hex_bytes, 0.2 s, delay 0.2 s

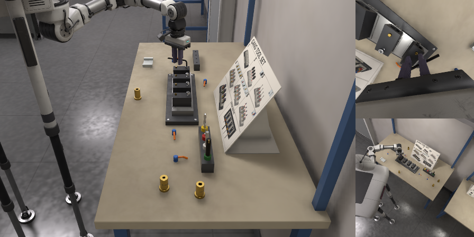R -3 625 1338, 1 100 1, -76 0 65, 19. Base. Camera 1610, 0 57 82, 100 0 0

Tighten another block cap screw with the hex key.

70776B7FB8118017C9D2E800800800
